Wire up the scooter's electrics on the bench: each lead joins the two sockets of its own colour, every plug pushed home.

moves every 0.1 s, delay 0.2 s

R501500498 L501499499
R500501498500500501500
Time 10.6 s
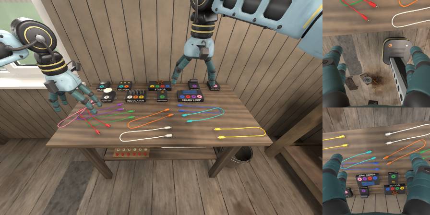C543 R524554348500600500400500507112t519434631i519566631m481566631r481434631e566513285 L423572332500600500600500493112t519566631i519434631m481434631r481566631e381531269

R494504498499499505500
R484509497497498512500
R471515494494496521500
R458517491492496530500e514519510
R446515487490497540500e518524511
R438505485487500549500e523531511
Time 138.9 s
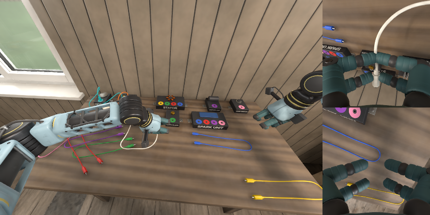C543 R599595332495598517596501528023t519481609i519520609m481519609r481481609e620568253 L492608336535586538406532514000t519504607i519495607m481489606r481511606e400572294

L468493518488462467500
L467492518487464466500
L466491519487465465500
L464490520486467463500
L462490521485468462500e477487468
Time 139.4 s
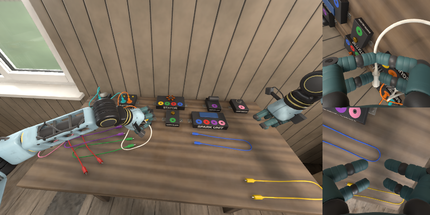C543 R599595332495598517596501528023t519481609i519520609m481519609r481481609e620568253 L480605344548573550441568457000t519504607i519495607m481489606r481511606e387575280

L459490521483470462500
L457490521483472462500
L455490522482475461500
L453490523482477461500
L450491524482479461500
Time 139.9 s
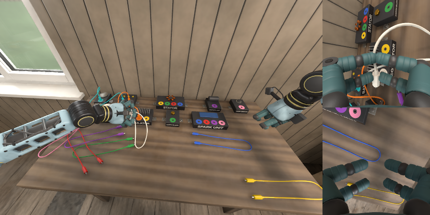C543 R599595332495598517596500528023t519481609i519520609m481519609r481481609e620568253 L463600353558556560510568427000t519504607i519495607m481489606r481511606e377570266

L446493525482480461500
L442498525483483462500
L441504526485486464500
L443514524491490471500e508536497
L449522520497494480500e514548499
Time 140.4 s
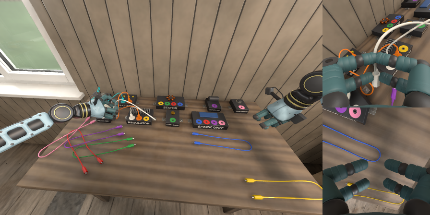C543 R599595332495598517596500528023t519481609i519520609m481519609r481481609e620568253 L442597364565537566562524425000t519504607i519495607m481489606r481511606e373565259

L461526514e517548500
L474523508e515536502
L487515503e510521503
L496506501e505509502
L500501500500500500500e502503502
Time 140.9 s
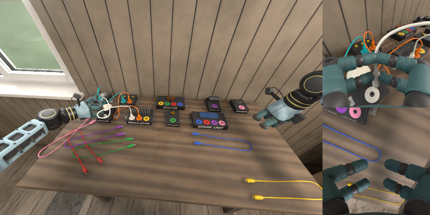C543 R599595332495598517596500528023t519481609i519520609m481519609r481481609e620568253 L421605372568523570572500430000t519504607i519495607m481489606r481511606e378582258

L501499499e501500501
Le500500501
hold
hold
hold
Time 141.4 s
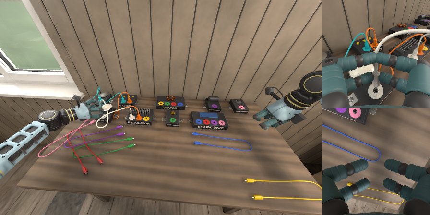C543 R599595332495598517596500528023t519481609i519520609m481519609r481481609e620568253 L420607373568523570572500430000t519504607i519495607m481489606r481511606e379584258

L501503499
L501506500
L501509501
L502509501
L501510501
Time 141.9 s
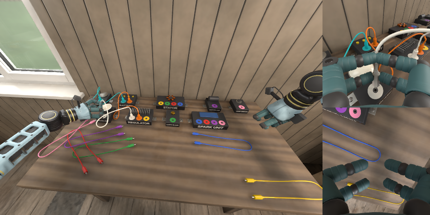C543 R599595332495598517596500528023t519481609i519520609m481519609r481481609e620568253 L420608373568523570572500430000t519504607i519495607m481489606r481511606e380584258

L501509500
L501508500
L501506500
L501505500
L501504499
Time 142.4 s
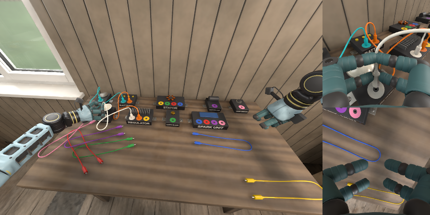C543 R599595332495598517596500528023t519481609i519520609m481519609r481481609e620568253 L421612373568523570572500430000t519504607i519495607m481489606r481511606e381587259

L500504498t500486487m500520481
L499506498
L498508497500500499500
L497510495
L496512494
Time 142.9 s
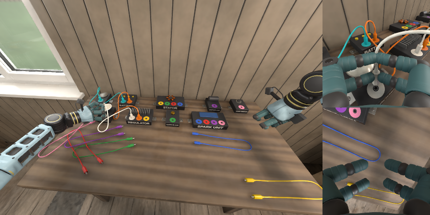C543 R599595332495598517596500528023t519481609i519520609m481519609r481481609e620568254 L421613374568523570572500430000t519504607i519495607m481490606r481510606e382588260

L495514494m500520480
L495516495r500480480
L496518497
L497519498
L499519499
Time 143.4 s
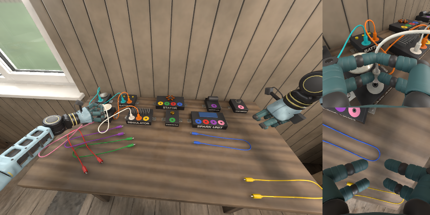C543 R599595333494598517596501528023t519481609i519520609m481519609r481481609e619568255 L419614373568522570572501430000t519504607i519495607m481490607r481510606e381588260

L501517501
hold
Li500521478m500515487r500484485
Lt500487489i500519481m500512491r500487489
Lt500486487i500521478m500514489r500485487
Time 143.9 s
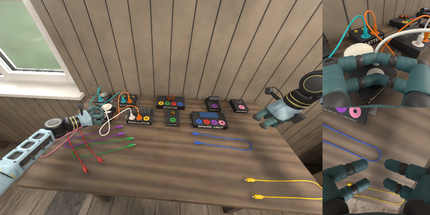C543 R599595332495598517596500528023t519481609i519520609m481519609r481481609e620568254 L419618372568523570572500430000t519504606i519495607m481496602r481505603e383590258

Lm500515488r500485486
Lt500485487m500515487
Lr500484485
hold
L501498499
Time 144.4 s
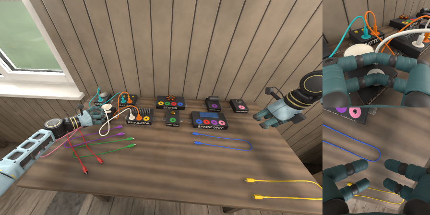C543 R599595332495598517596500528023t519481609i519520609m481519609r481481609e620568254 L419619372568523570572500430000t519504607i519495607m481496603r481505604e383590258

L501492499t500485486i500522476r500484484
L500481499500500500500m500515486
L500467499499500500500t500487489i500520481m500513489r500486487
L502456498496499501500t500489491i500517485m500510493r500489491e482466499
L507449495493499503500t500491494i500513489m500506496r500493494
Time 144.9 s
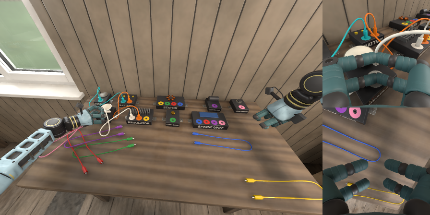C543 R599595332495598517596500528023t519481609i519520609m481519609r481481609e620568253 L419616372568523570572500430000t519504607i519495607m481496603r481505605e382589258

L516451490490499505500t500492494i500512490m500506496r500494495
L529461483487499506500t500490493i500514488m500507495r500492493
L540475476486499506500t500489491i500516485m500510492r500489491
L546487472485498506500t500487489i500518482m500512490r500487488
L549496470484498507500t500486487i500520479m500514487r500485486
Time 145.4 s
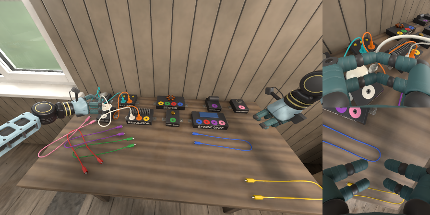C543 R599595332495598517596500528023t519481609i519520609m481519609r481481609e620568253 L424598369566534568573495432000t519505608i519494608m481495604r481506605e374570257

L550500470483497508500t500485485i500522476m500515485r500484483
L549502470482496509500t500484485i500522475m500516484r500483482
L548502471482496509500
L548502472482495509500
L548502472482495510500
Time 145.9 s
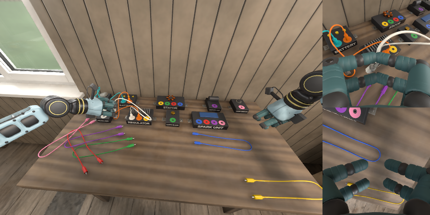C543 R599595332495598517596500528023t519481609i519520609m481519609r481481609e620568253 L445596357558556559576488436000t519504608i519495608m481496604r481505605e373564259

L548502471482494510500
L548502470482494511500
L548503470483494511500
L548504469483495511500
L548507469484495511500
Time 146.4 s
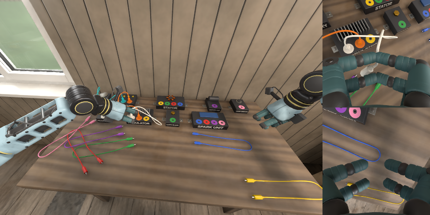C543 R599595332495598517596500528023t519481609i519520609m481519609r481481609e620568253 L466597345545578544583483447000t519504608i519495608m481496604r481505605e383574275

L547512470485495511500e552506541
L545519471486494510500e552505534
L543527472486494510500
L540533472487495509500
L538538474489496508500
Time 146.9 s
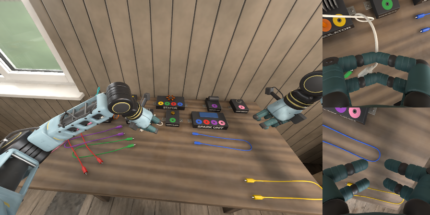C543 R599595332495598517596500528023t519481609i519520609m481519609r481481609e620568253 L486602332528592527589486458000t519504608i519495608m481496604r481505605e403579294

L536538475491497507500
L532536478494497505500
L527529481496498503500
L519521486
L511513491
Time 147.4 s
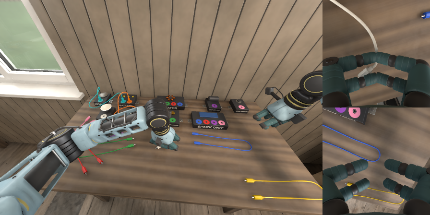C543 R599595332495598517596500528023t519481609i519520609m481519609r481481609e620568253 L503618321514598513593491466000t519504608i519495608m481496604r481505605e423585300

L505506495
hold
hold
hold
L499504499
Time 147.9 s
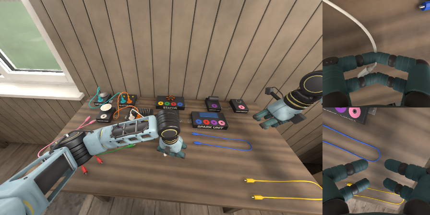C543 R599595332495598517596500528023t519481609i519520609m481519609r481481609e620568253 L509624317513598511594491467000t519504608i519495608m481496604r481505605e428588299

L499509499
L499512500
L499511500
L499507499
hold
L499501499
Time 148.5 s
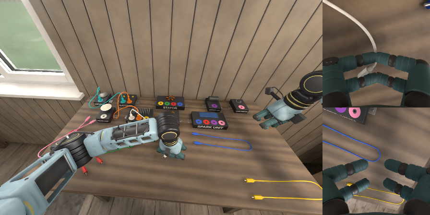C543 R599595332495598517596500528023t519481609i519520609m481519609r481481609e620568253 L509627317513598511594491467000t519504608i519495608m481496604r481505605e428589298

hold
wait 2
Lt500487487i500520478m500514487r500485485
Lt500498495i500508491m500503497r500496495
L499499498t500512500i500490499m500488503r500511502
Lt500517501i500483501m500482505r500517504
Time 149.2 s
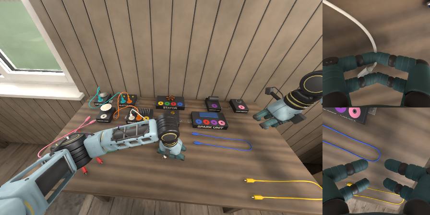C543 R599595332495598517596500528023t519481609i519520609m481519609r481481609e620568253 L509629317513598511594491467000t519504608i519495608m481496604r481505605e427590298

Lt500518502i500481502
Lt500510501i500488502m500490503
Lt500503501i500495501
Lt500499500
Lt500499500i500501500
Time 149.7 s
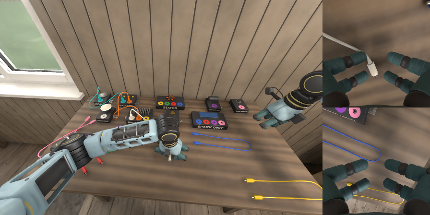C543 R599595332495598517596500528023t519481609i519520609m481519609r481481609e620568253 L509628317513598511594491467030t519523609i519478609m481479609r481521609e427590298

hold
L499498500
L499497500
L499493499
L499488499
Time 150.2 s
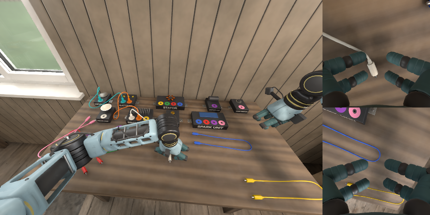C543 R599595332495598517596500528023t519481609i519520609m481519609r481481609e620568253 L509628317513598511594491467028t519522609i519478609m481479609r481522609e427590298

L499484499
L499483499e501491505
L499486499
L499491499
hold
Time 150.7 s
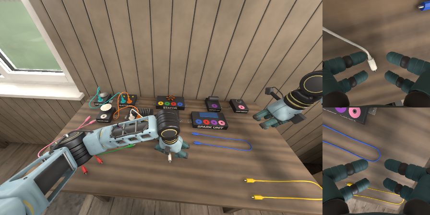C543 R599595332495598517596500528023t519481609i519520609m481519609r481481609e620568253 L509623317513598512594491467028t519522609i519478609m481478609r481522609e428588299

hold
hold
L498503501500497501500t500499500r500499500
L497506502500494502500t500496498i500507497m500506497r500493497
L496511504500490504500t500497500i500503500m500502500r500497500
L495514506501487505500t500494497i500509495m500509495r500491495
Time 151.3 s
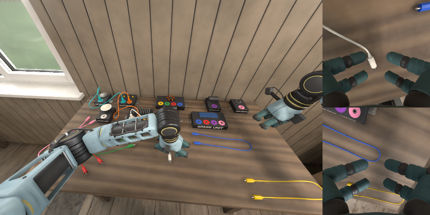C543 R599595332495598517596500528023t519481609i519520609m481519609r481481609e620568253 L508622317513598512594491467028t519522609i519478609m481478609r481522609e428587300

L495517506501486505500t500501501i500500501m500500501r500500501
L495519505501487505500t500501501i500498501r500502501
L496520503501491503500
L497519502501495502500
L498515500i500499501m500499501
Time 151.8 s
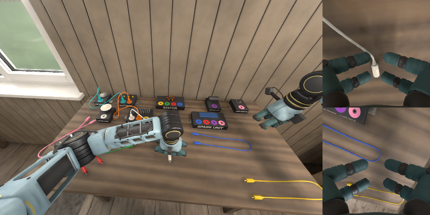C543 R599595332495598517596500528023t519481609i519520609m481519609r481481609e620568253 L507628320504599513599498485020t519519608i519483608m481483608r481517608e430589299

L499511499
hold
L499506499
Lm500499502r500501502
L499505499m500498503r500501503
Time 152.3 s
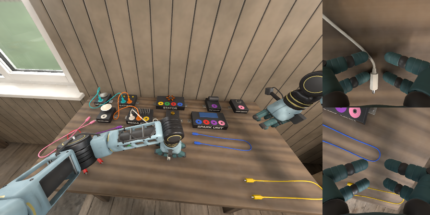C543 R599595332495598517596500528023t519481609i519520609m481519609r481481609e620568253 L506633321502599514599500489023t519519609i519481609m481482607r481519607e431590299

hold
Lm500498504r500501504
Lt500495500i500505500m500503503r500497503
Lm500503502r500497502
Lt500495500i500505500r500497502
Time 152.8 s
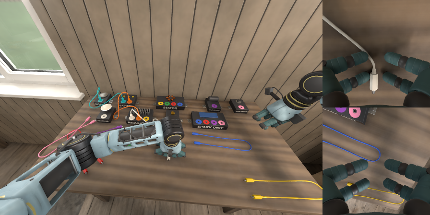C543 R599595332495598517596500528023t519481609i519520609m481519609r481481609e620568254 L506633321502599514599500489023t519519609i519481609m481482607r481518607e431590299

Lt500495500i500505500m500503502r500497502
Lt500495500i500505500m500503502r500497502
Lt500495500i500505500m500503502r500497502
Lt500495500i500505500m500498502r500502502
Lt500495500i500505500
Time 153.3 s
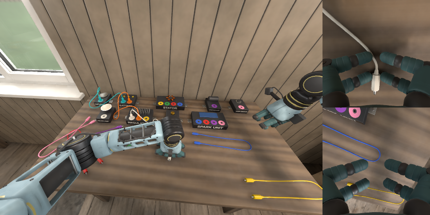C543 R599595332495598517596500528023t519481609i519520609m481519609r481481609e620568254 L506633321502599513599500489008t519512609i519488609m481486607r481514607e431591299

Lt500495500i500505500
Lt500495500i500505500
Lt500495500i500505500
Lt500495500i500505500
Li500506499
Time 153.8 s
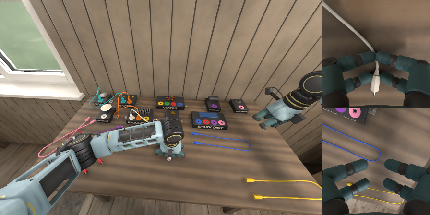C543 R599595332495598517596500528023t519481609i519520609m481519609r481481609e620568254 L506634321502599514599500489000t519505610i519493610m481487606r481513606e431591299

Lt500496498
hold
Lt500497497i500502498
Lt500491492i500511490m500508496r500492496
Lt500485486i500520481m500516488r500484488
Lt500482480i500524472m500522480r500479480
Lm500520482r500480482
Lt500483482
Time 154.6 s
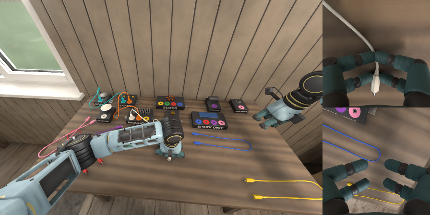C543 R599595332495598517596500528023t519481609i519520609m481519609r481481609e620568254 L506634321502599514599500489000t519503610i519493609m481488606r481512606e431591298

L499501499t500488486i500519479m500515487r500484487
L499499499t500501495i500506492m500505497r500494497
L500498499t500514499i500491499m500494503r500505503
Lt500516500i500487501m500492504r500508504
L499498499i500485503m500491504r500509504
L499497499t500506501i500492502m500492503r500508503
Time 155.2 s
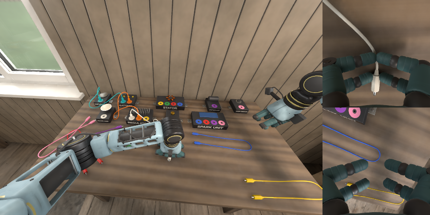C543 R599595332495598517596501528023t519481609i519520609m481519609r481481609e620568253 L506633321502599514599500489003t519510608i519491607m481487607r481513607e431591298

L499495500m500493503r500507503
L499492500
L499488499m500499500r500501500
L499484499m500502499r500498499
L499481499m500503499r500497499e500491505
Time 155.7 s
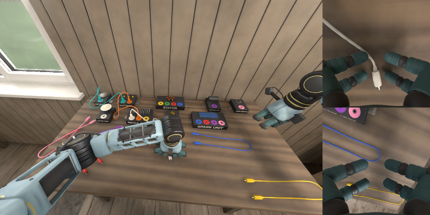C543 R599595332495598517596500528023t519481609i519520609m481519609r481481609e620568253 L506631321502599514599500489023t519519609i519481609m481478610r481522610e431590298

L499480499r500497499
L499485499
hold
hold
hold
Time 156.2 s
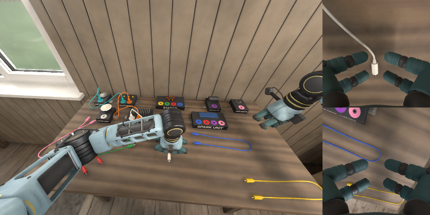C543 R599595332495598517596500528023t519481609i519520609m481519609r481481609e620568253 L506624321502599514599500489023t519519609i519481609m481480609r481520609e432587300

L499499499
hold
L499501499
L498504500500499499500
L498509500500497499500
L497515500500496500500
L497519499500496500500
L497521499
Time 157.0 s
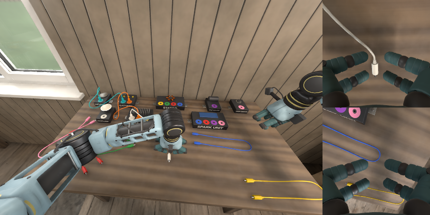C543 R599595332495598517596500528023t519481609i519520609m481519609r481481609e620568253 L506625321502599514600499490023t519519609i519481609m481480609r481519609e431588300

L497518499
L498514500500499500500
L499509499
hold
hold
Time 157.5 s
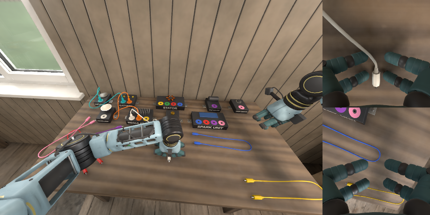C543 R599595332495598517596500528023t519481609i519520609m481519609r481481609e620568253 L505633321501599514600499494023t519519609i519481609m481481609r481519609e430591298

Lr500501502
Lm500500503
Lr500501503
Lt500497500i500504500m500502503r500498503
Lt500495500i500505500m500503502r500497502
Lt500495500i500505500m500503502r500496502
Lt500495500i500505500m500504501r500496501
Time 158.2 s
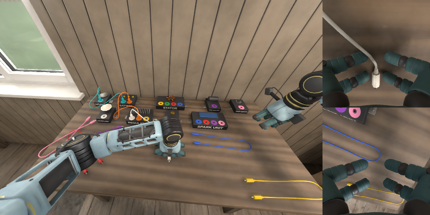C543 R599595332495598517596500528023t519481609i519520609m481519609r481481609e620568253 L506633321501599513600499494022t519519609i519481609m481482607r481518608e431591298

Lt500495500i500505500m500503502r500497502
Lt500495500i500505500m500503502r500497502
Lt500495500i500505500m500498502r500502502
Lt500495500i500505500
Lt500495500i500505500
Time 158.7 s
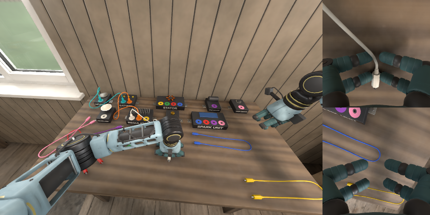C543 R599595332495598517596500528023t519481609i519520609m481519609r481481609e620568254 L506633321501599513600499494006t519511609i519489609m481487607r481513607e431591298

Lt500495500i500505500
Lt500498498i500503497m500500501r500500501
Lt500491492i500514488m500511494r500489494
Lt500485485i500522477m500519485r500481485
Lt500483482i500524472m500522480r500478480
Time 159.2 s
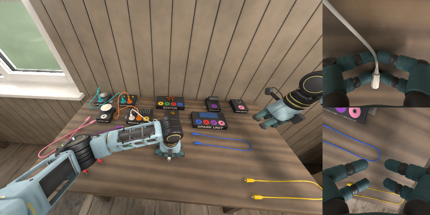C543 R599595332495598517596500528023t519481609i519520609m481519609r481481609e620568253 L506634321501599513600499494000t519507611i519491611m481487606r481513607e431591298

Lt500484484i500523475
Lm500520481
Lt500485486i500522477m500520482r500480481
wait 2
L499494499
L499485499500500499500
L499470500501501498500m500520481
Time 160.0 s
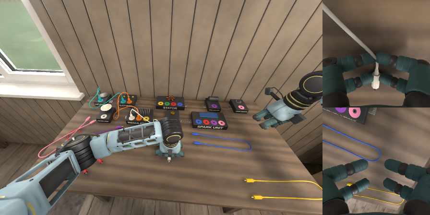C543 R599595332495598517596500528023t519481609i519520609m481519609r481481609e620568253 L506634321501599513600499494000t519505607i519494607m481489605r481511606e431591298

L497457501503503497500e496484509
L489446506507506495500e485479510
L478441513510510492500
L463450522513512489500
L451464529516514488500
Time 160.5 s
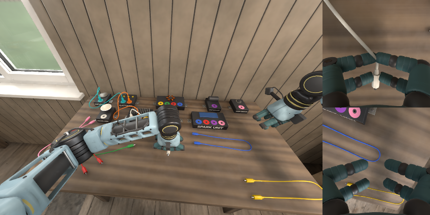C543 R599595332495598517596501528023t519481609i519520609m481519609r481481609e620568253 L504618322507598518599495490000t519505607i519494607m481489606r481511606e428586300

L444478533519515487500
L442486535520515487500
L442489534522515487500
L442490534524515488500e432481442
L442490533525514488500e439473439
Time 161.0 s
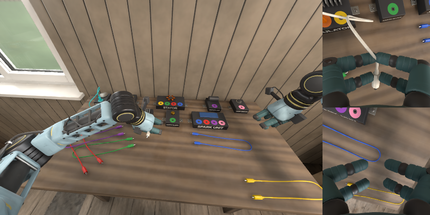C543 R599595332495598517596501528023t519481609i519520609m481519609r481481609e620568253 L484605336531587538592482466000t519505607i519494607m481489606r481511606e402581292

L442490532526513489500
L441489532526512489500
L441489532526511489500
L443490531525509490500
L445490531524506491500
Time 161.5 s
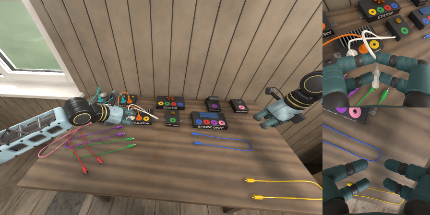C543 R599595332495598517596501528023t519481609i519520609m481519609r481481609e620568253 L460600350554563557579485441000t519505607i519494607m481489606r481511606e377571267

L444495532523504492500
L441500534522503492500e502520493
L441509533519502493500e509543497
L446519529515501492500
L457525522510500494500
